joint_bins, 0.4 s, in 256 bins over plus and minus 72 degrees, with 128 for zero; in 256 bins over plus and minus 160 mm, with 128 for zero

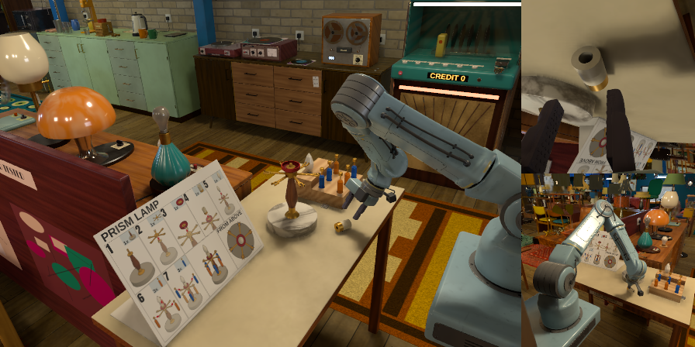R joints -11 60 -49 129 84 75 156, 471 -122 65, 36 27 -89, -87 43 -22, 42. Torso joints 526. Camera 114 850 760, 52 -71 -47, -82 -56 -6

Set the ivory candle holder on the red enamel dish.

128 130 130 128 133 129 128 149 128
